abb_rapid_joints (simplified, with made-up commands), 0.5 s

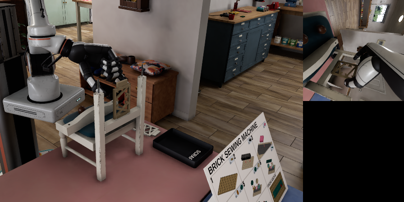R joints 49 -3 117 -89 -74 29, 564 -256 1060, 77 -29 -57, 36 93 0, 63, tips 21 9 177, 22 124 178, 9 62 106, -14 57 94, -30 56 85. Torso joints 410. Base. Camera 955 -1099 1460, -26 86 -44, 95 31 5
MoveAbsJ [48.8,-3.3,116.7,-89.2,-74.2,29.5], v10, fine, tool0;
g_MoveTo 63.2;
Set_thumb [21.2,8.5,176.6];
Set_index [21.6,123.9,178.4];
Set_middle [9.0,62.2,105.5];
Set_ring [-14.2,57.2,93.9];
Set_little [-30.2,55.9,84.5];
Set_torso [410.4];
Set_base [0.0,0.0,0.0];

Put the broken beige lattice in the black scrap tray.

MoveAbsJ [46.7,1.6,112.9,-89.0,-71.4,28.0], v80, fine, tool0;
g_MoveTo 44.5;
Set_thumb [21.3,23.3,176.6];
Set_index [21.6,112.8,178.5];
Set_middle [8.9,62.2,105.0];
Set_ring [-14.2,57.2,94.1];
Set_little [-29.7,55.8,84.0];
